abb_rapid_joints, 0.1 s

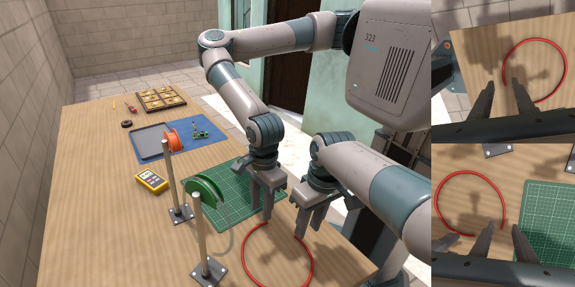R joints 88 6 -111 106 -98 69 87, 471 68 68, -1 2 -100, 25 -97 -2, 40. L joints 83 42 -112 139 -115 74 23, 382 161 69, 1 -7 -100, 98 20 0, 40. Torso joints 755. Camera 689 510 606, -18 -82 -54, -97 25 -5
T_ROB_R: MoveAbsJ [88.3,5.9,-110.9,105.6,-97.5,69.0,86.6], vmax, fine, tool0;
T_ROB_R: g_MoveTo 40.1;
T_ROB_L: MoveAbsJ [82.9,41.7,-111.6,138.6,-115.2,73.5,22.6], vmax, fine, tool0;
T_ROB_L: g_MoveTo 40.2;
Set_torso [755.5];

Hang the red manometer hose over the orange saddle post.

T_ROB_R: MoveAbsJ [88.4,6.2,-110.9,105.9,-97.6,69.0,86.7], vmax, fine, tool0;
T_ROB_L: MoveAbsJ [82.9,41.4,-111.4,138.4,-115.1,73.6,22.7], vmax, fine, tool0;
